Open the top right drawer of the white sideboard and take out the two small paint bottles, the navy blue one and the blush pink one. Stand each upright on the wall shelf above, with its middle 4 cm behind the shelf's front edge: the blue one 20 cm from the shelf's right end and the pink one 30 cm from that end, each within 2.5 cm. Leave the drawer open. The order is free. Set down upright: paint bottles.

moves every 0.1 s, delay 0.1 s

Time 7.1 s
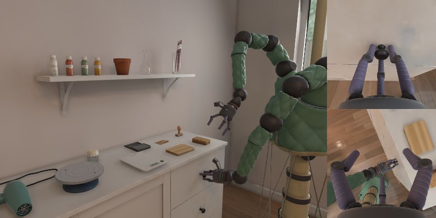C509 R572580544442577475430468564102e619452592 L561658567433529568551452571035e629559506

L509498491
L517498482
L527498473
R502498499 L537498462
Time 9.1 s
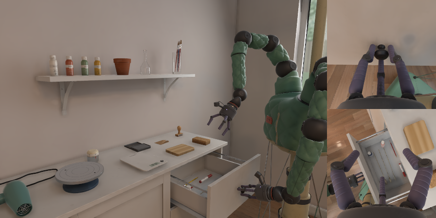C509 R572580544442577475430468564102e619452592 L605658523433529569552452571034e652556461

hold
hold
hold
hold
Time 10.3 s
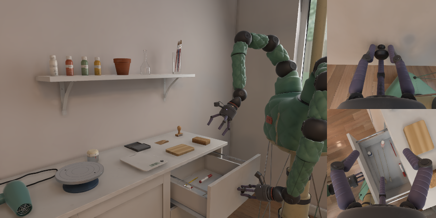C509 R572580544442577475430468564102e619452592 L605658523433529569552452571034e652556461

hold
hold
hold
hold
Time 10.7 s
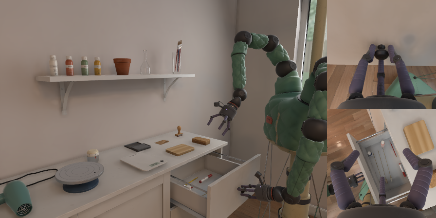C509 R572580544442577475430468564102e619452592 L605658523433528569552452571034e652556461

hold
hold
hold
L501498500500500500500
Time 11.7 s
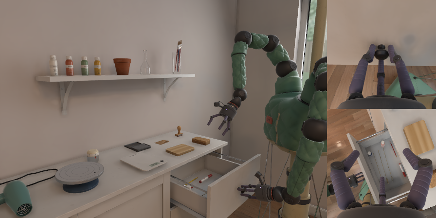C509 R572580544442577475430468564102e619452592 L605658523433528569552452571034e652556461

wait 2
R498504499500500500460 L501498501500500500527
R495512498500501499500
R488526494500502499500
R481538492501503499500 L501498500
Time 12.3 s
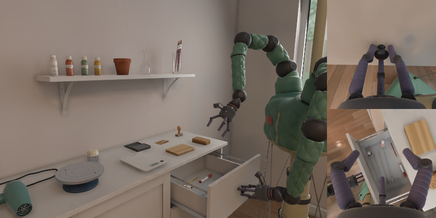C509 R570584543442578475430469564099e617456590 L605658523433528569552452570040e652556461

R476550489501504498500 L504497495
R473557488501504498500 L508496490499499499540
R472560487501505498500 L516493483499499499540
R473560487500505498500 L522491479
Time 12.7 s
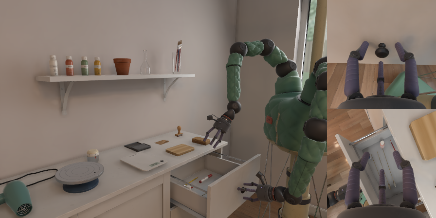C509 R561603538444580479433470567062e609474584 L607657520433529568551452571085e654554458

R474561488500505498500 L526490475
R476562490500504499500 L526491476
R479560492501504499500 L522493481
R483555494501503499500 L515495487
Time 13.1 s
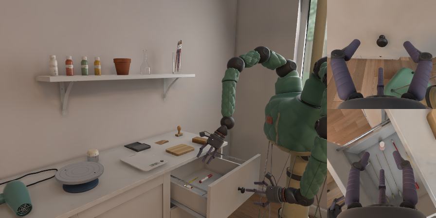C509 R552625534444581483436471571062e606496578 L616655512433530568551452572102e661551451

R488542496 L509497493
R493528499500502500500
R496513500
R499504501
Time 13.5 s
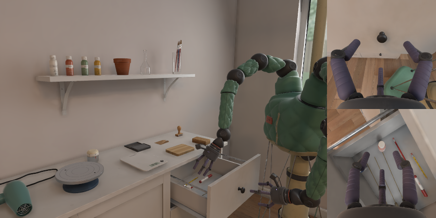C509 R548636533445582485437471572062e606508576 L618654510433529568551452571102e663551449

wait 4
L500498501
L501497502
hold
R501499500
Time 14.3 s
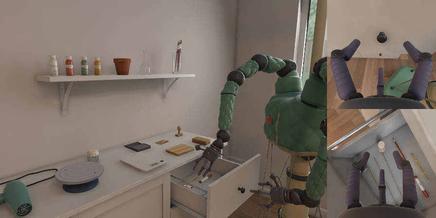C509 R548637533444582485437471572062e606510575 L618654510433529568551452571102e663551449

hold
hold
R501498501
hold
R501503501e497505500 L500503500e498505501
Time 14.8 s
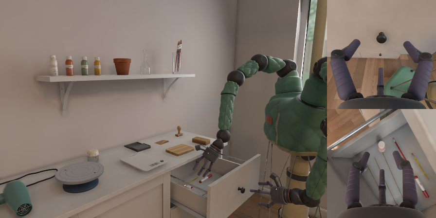C509 R548637533444582485437471572062e606510575 L618654510433529568551452571102e663551449

R501512501e498514500 L500512500e499514501
R501521501e499524500 L501521501e499523500
R502526501e500528500 L501525501e499528500
R501524501e500527500 L501524501e499526500
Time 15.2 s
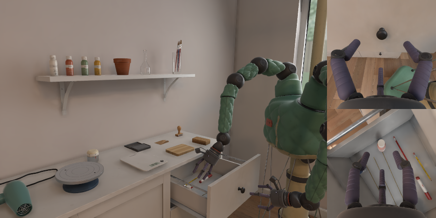C509 R548644533445582485437471572062e605516575 L618660510433529568551452571102e663557449

R501518501 L501518500e499519499
hold
hold
hold
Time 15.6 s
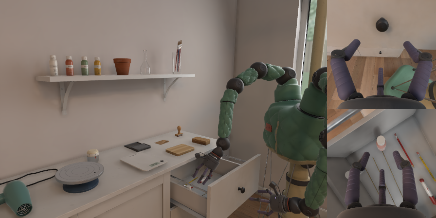C509 R548649533444582485437471572062e605521575 L618665510433529568551452571102e663562449

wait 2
L500499501
R500500500500500500496
R498504500
R494511499
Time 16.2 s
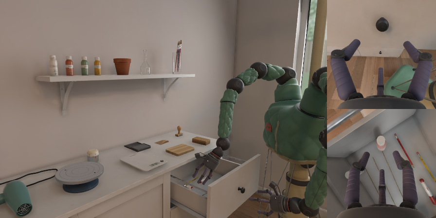C509 R548649533445582485437471572061e606522575 L618665510433529568551452571102e663562449

R487521497
R481529496
R479534495
R478533494
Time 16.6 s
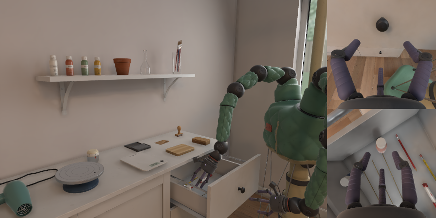C509 R543657532445582485437471572058e607533573 L618665510433529568551452571102e663562449

R480529494
R484523496
R489515498
R494508499
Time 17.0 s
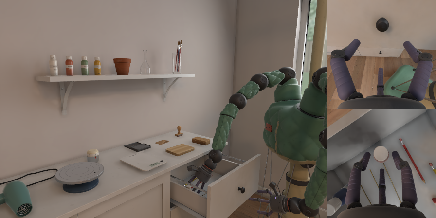C509 R536668530445582485437471572058e610547570 L618665510433529568551452571102e663562449

hold
hold
hold
R501498501500500500460
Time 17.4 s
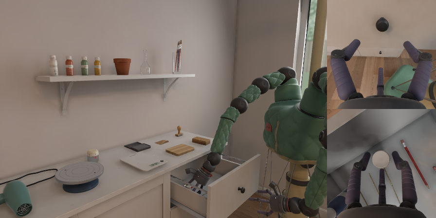C509 R535669529445582485437471572058e611549570 L618665510433529568551452571102e663562449

R501498501500500500460
R501498501500500500460
hold
hold
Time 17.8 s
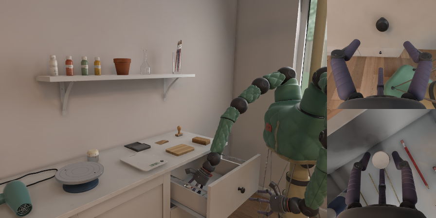C509 R535669529445582485437471572050e611549570 L618665510433529568551452571102e663562449

R502498501499500500460
R502498501499499500490
R501498501500499500490
R502497501500500500490
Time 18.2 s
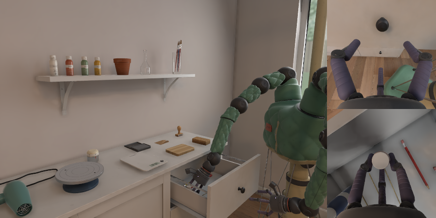C509 R535669529445582484437471572039e611549570 L618665510433529568551452571102e663562449

R503491500
R504482499
R506467498
R509456497
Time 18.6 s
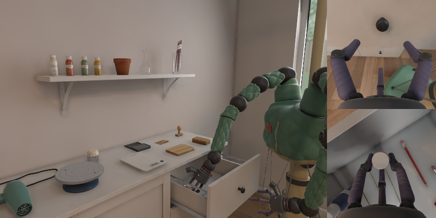C509 R535666529445582485437471572039e610546570 L618665510433529568551452571102e663562449

R511449496
R511450496
R509460497
R507473498
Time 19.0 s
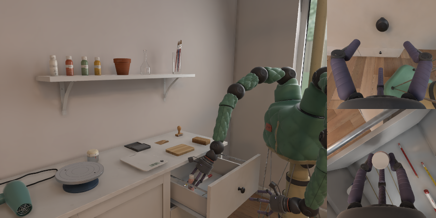C509 R539650527445582484437471572039e606529571 L618665510433529568551452571102e663562449

R504486500
hold
hold
hold
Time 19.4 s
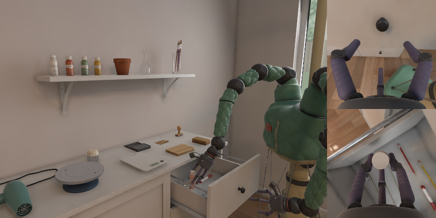C509 R540646527445582485437471572039e605521571 L618665510433529568551452571102e663562449

R501491500
R502482499
R503466498
R505452497
R506439497
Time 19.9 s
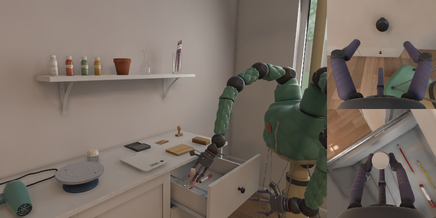C509 R540639526445582484437471572039e604512571 L618665510433529568551452571102e663562449

R506432497
R505429499500501500500
R504428502
R502428506500502500500
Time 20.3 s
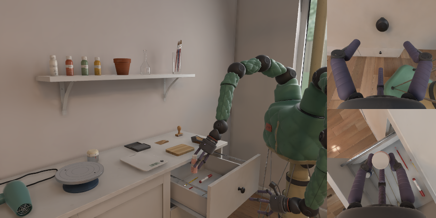C509 R542617525444582485438471573039e606490572 L618665510433529568551452571102e663562449

R500428510500503500500
R498429515500504499500
R496429519500505499500
R494431524500505500500
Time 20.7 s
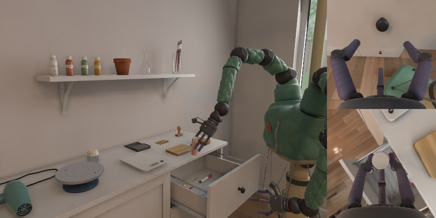C509 R541592529444582487440471575039e610469577 L618665510433529568551452571102e663562449

R492432527500506500500
R491434531500506500500
R489435533500507500500
R488437535501507500500
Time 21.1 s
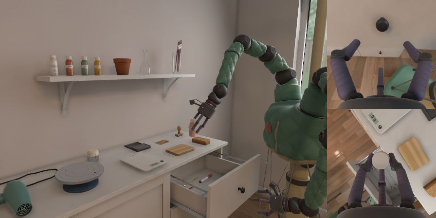C509 R539572536443582490445471578039e615457583 L618665510433529568551452571102e663562449

R487438536501508500500
R487438537500508499500
R488437537500508500500
R488437537500507500500
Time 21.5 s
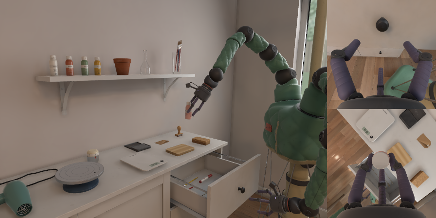C509 R534551548443582495452471583039e622444592 L618665510433529568551452571102e663562449

R488438536500507500500
R487438536500507500500
R487438536500507500500
R488437536500507500500
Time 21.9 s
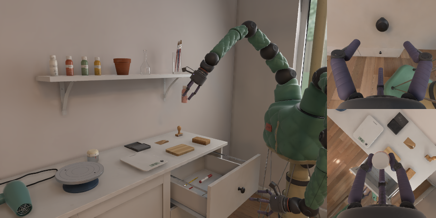C509 R530530560442582500459471587039e629435600 L618665510433529568551452571102e663562449

R489438536500507500500
R488437536500506500500
R488438536500506500500
R487438537500506500500
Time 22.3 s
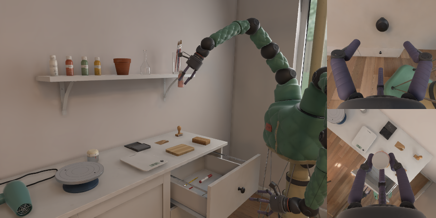C509 R525507574443582505467471590039e636430606 L618665510433529568551452571102e663562449

R485442538500507500500
R478451543500507500500
R470463548500506500500
R462481551500505500500
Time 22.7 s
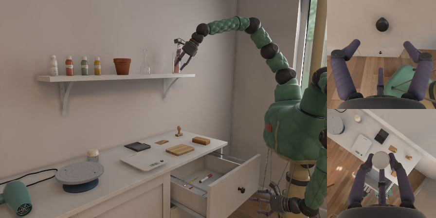C509 R520489585444582509473472592039e637430608 L618665510433529568551452571102e663562449

R458497552501504501500
R458509548
R462513542501502501500
R474515529
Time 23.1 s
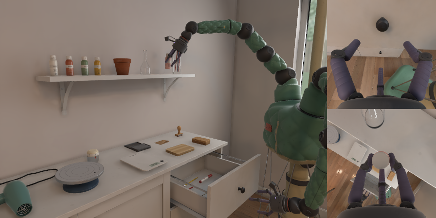C509 R505486602445582512477471593039e626439609 L618665510433529568551452571102e663562449

R486516517500501501500
R495512507
R500507503
R501504501
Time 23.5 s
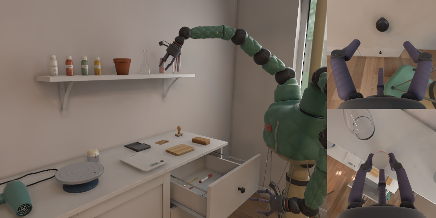C509 R498492610444582512478471593039e620446611 L618665510433529568551452571102e663562449

R501504501
hold
hold
hold
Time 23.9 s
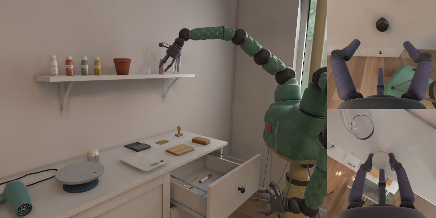C509 R498494610444582512479471593039e619446611 L618665510433529568551452571102e663562449

hold
hold
R503499501
hold
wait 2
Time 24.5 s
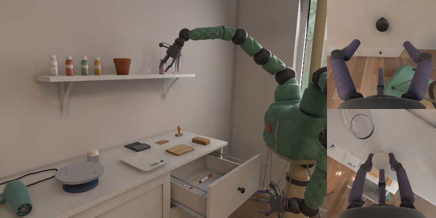C509 R498494610444582512479471593039e620446611 L618665510433529568551452571102e663562449

hold
R501499500500500500519
hold
hold
R502499501
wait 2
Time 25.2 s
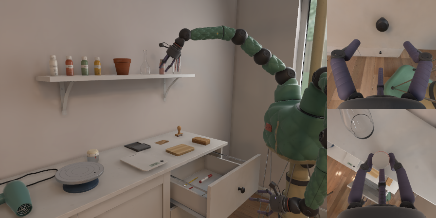C509 R498494610444582512478471593043e620446611 L618665510433529568551452571102e663562449

hold
hold
R503495500
R506491500
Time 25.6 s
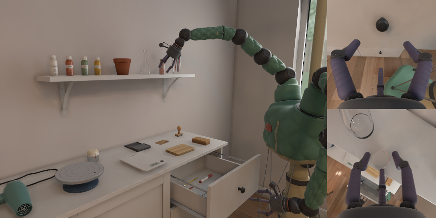C509 R498494610444582512479471593058e620445611 L618665510433529568551452571102e663562449

R514481498
R522469496
R532464488500499500500
R541469477500497500500
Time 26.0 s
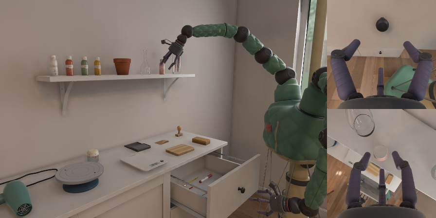C509 R504486608444582512479471593058e626439611 L618665510433529568551452571102e663562449

R546484466500495500500
R546499457500493500500
R542515455500492500492
R537531457500491499500
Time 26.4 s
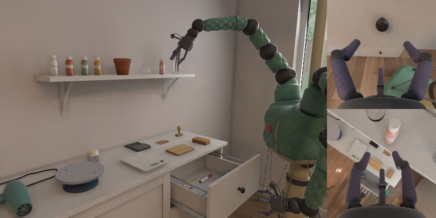C509 R517483597443581509473471592058e636431612 L618665510433529568551452571102e663562449

R530543463499490499500
R524553469499489499500
R519558473499488500500
R517560475500488500500
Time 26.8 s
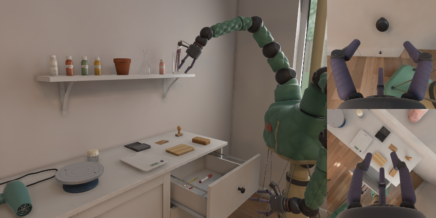C509 R527498584442582502462471588050e642427612 L618665510433529568551452571102e663562449

R517560476500489500500
R517560476500489500500
R517560475499488500500
R517560475499487500500
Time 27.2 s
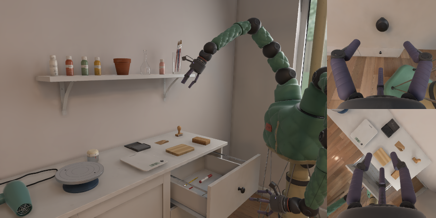C509 R533522574443582494449471581050e638431610 L618665510433529568551452571102e663562449

R517560476499486500500e476516495
R517561476500485500500
R517561475500483500500
R516560475500482500500
